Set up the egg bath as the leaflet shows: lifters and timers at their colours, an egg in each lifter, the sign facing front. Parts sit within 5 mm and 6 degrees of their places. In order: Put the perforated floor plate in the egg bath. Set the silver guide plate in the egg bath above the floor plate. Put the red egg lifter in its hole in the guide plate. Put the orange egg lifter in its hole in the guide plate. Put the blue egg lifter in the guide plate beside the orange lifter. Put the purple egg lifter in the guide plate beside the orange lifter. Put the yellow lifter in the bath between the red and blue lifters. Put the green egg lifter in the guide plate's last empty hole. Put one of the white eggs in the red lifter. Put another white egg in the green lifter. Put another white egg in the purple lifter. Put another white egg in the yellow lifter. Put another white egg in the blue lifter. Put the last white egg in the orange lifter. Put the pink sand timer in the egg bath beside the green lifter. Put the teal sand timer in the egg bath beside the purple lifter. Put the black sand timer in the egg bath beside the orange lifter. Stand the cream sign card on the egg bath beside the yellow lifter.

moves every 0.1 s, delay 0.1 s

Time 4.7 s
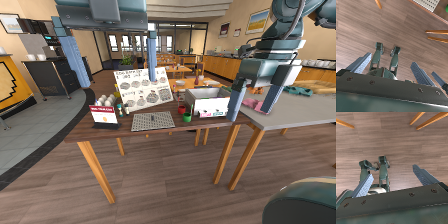C530 R554540312500600501594500534110e613498269 L479516306500600500594500533110e433478249

hold
R500498500 L500498500
R500494500e500494500 L500494500e500494500
R500488500e500487500 L500488500e500487500
R500482500e500482500 L500482500e500481500
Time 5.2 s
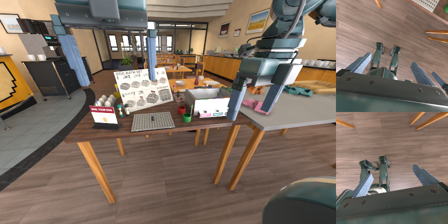C530 R554539312500600500594500534110e613499269 L479516306500600499594500533110e433478249

R500478500e500479500 L500478500e500480500
R500473500e499477499 L500473500e502479501
R500475500e499478499 L500475500e501479500
R500479500e500479500 L500479500e500479500
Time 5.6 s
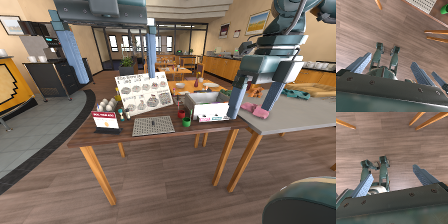C530 R554538312500600501594500534110e613499269 L479514306500600500594500533110e433479249

R500481500e500479500 L500481500e500479500
R500480500e500479500 L500480500e500479500
R500479500e500479500 L500479500e500479500
R500478500e500479500 L500479500e500479500
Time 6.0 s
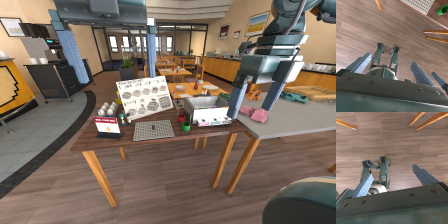C530 R554538312500600501594500534110e613499269 L479515306500600500594500533110e434479249

R500479500e500479500 L500479500e500479500
R500480500e500479500 L500479500e500479500
R500480500e500480500 L500480500e500479500
R500479500e500480500 L500480500e500480500
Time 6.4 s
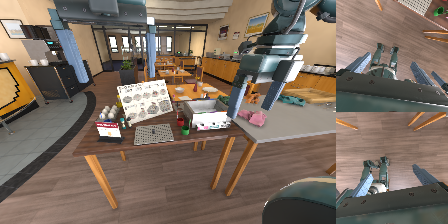C530 R554538312500600500594500534110e613499269 L479515306500600500594500533110e434479249

R500480500e500480500 L500480500e500480500
R500480500e500480500 L500480500e500480500
R500481500e500480500 L500481500e499480500
R500483500e501481501 L500483500e499480500
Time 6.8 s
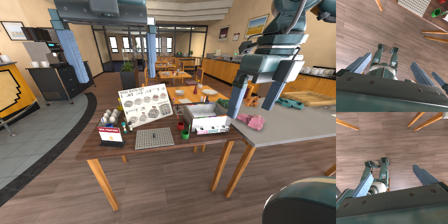C530 R554538312500600501594500534110e613498269 L479515306500600500594500533110e434479249

R500487500e502483501 L500487500e498480500
R500493500e501490501 L500493500e498488500
hold
hold
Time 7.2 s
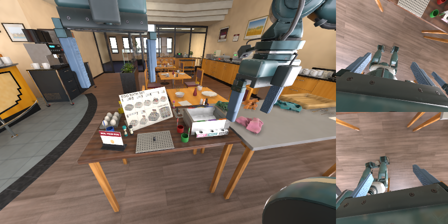C530 R553540312500600501594500534110e613498269 L479517306500600500594500533110e433478249

hold
hold
hold
B502498500
B507495499
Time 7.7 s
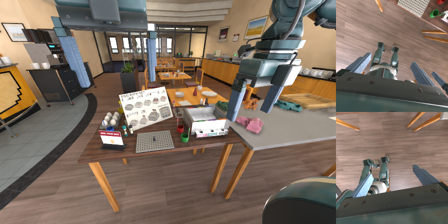C530 R553540312500600501594500534110e613498269 L479516306500600500594500533110e433478249

B512491497
B517487496
B522484496
B527481495
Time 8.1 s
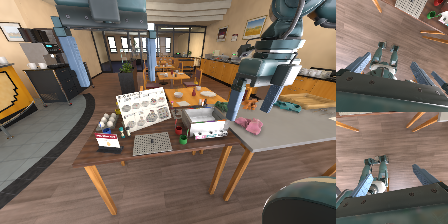C529 R553540312500600501594500534110e613498268 L479516306500600500594500533110e433478248

B531477494
B535474493
B538471492
B541469492
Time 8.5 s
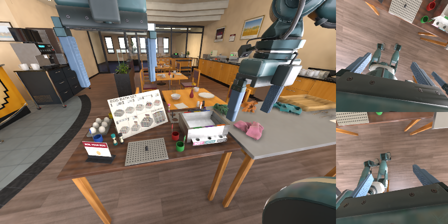C529 R553540312500600501594500534110e612498267 L479516306500600500594500533110e432478246

B544467492
B547465491
B549463490
B550462490
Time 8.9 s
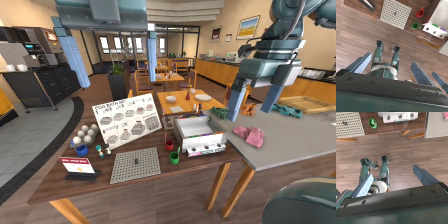C530 R554540312500600501594500534110e612498266 L479516306500600500594500533110e432478246

B552461489
B552461489
B553460490
B552461490
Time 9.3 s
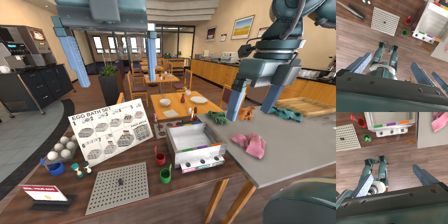C530 R554540312500600501594500534110e612498266 L479516306500600500594500533110e432478245

B551461490
B550462490
B548464490
B546465491
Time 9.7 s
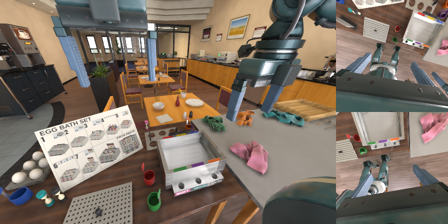C530 R553540312500600500594500534110e612498266 L479516306500600500594500533110e432478246

B544467491
B541469492
B538472492
B535474493
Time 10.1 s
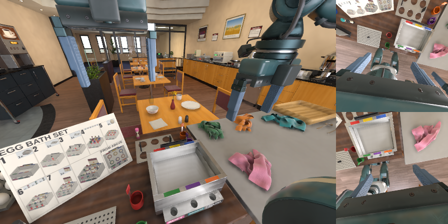C530 R553540312500600500594500534110e612498266 L479516306500600499594500533110e432478246

B530478494
B526481495
B521484496
B516487497
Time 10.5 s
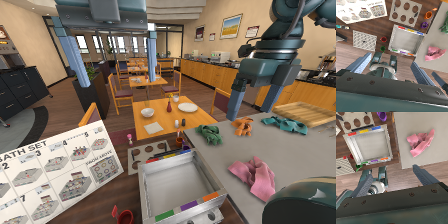C530 R553540312500600500594500534110e613498268 L479516306500600499594500533110e432478247

B511491498
B507495499
hold
hold
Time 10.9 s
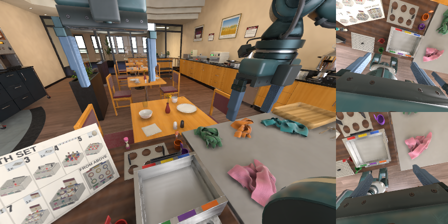C530 R553540312500600500594500534110e613498269 L479516306500600499594500533110e433478249

hold
hold
hold
hold
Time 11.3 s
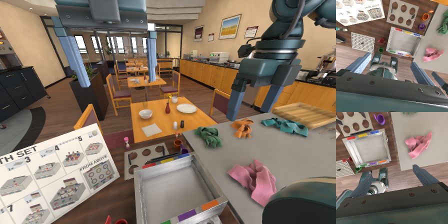C530 R553540312500600501594500534110e613498269 L479516306500600500594500533110e433478249

hold
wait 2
R502501501500503501500
R504501501500506501500
R506502502501509502500
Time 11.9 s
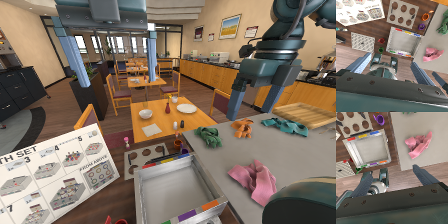C530 R554540313499600501595501531110e614498269 L479516306500600500594500533110e433478249

R507502503501512503500
R509503503500515503500
R510505504500518504500
R511506505500520505500
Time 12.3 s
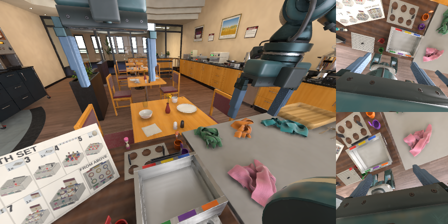C530 R557541314495600502599505512110e616502267 L479516306500600500594500533110e433478249

R512508505500523506500
R512509505499525506500e513521496
R511511505498527507500e513524498
R509513506497528507500e512524499
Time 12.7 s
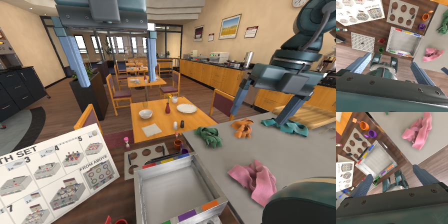C530 R562544316486599504596514477110e621509265 L479516306500600500594500533110e433478249

R507515507495529508500e511526501
R505516507494530509500e510528503
R502517508493530508500e509529506
R497518508492530508500e507529509
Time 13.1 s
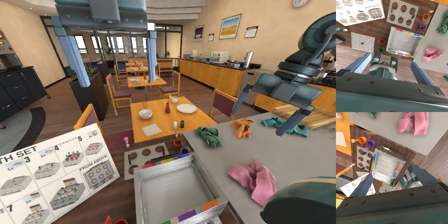C530 R564551319475597505575522437110e627521265 L479516306500600500594500533110e433478249

R493519508491530508500e505529511
R490518508490529507500e502526514
R486518509489529506500e500526518
R482517509489528505500e497525523
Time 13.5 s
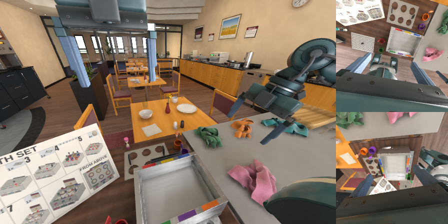C530 R561559323466594504538517409110e629533270 L479516306500600500594500533110e433478249

R478515508488527504500e496522524
R475513508489526503500e493517525
R474512507489525502500e491515526
R473511506489524501500e489510526 Le500500500
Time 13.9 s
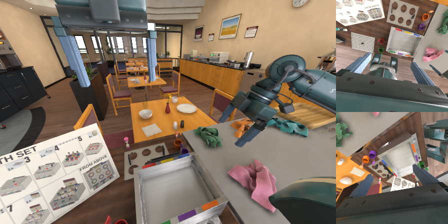C530 R551565326462592503498502400110e627542280 L479516306500600500594500533110e433478249

R472509505490524499500e487505526
R470507505491525497500e485500528 Le499499500
R472507504493523497500e484496526 Le499501500
R475505503495522496500e484494522
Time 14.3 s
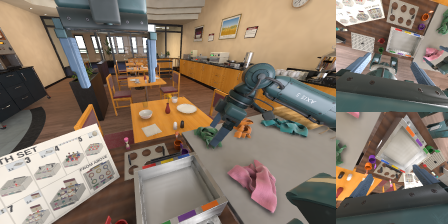C530 R539569328465593502464488407110e621545292 L479517306500600500594500533110e433478249

R478504502496522495500e483490522
R480503502497521495500e483487520
R482502502498520496500e484486517
R485501503500519496500e485484514
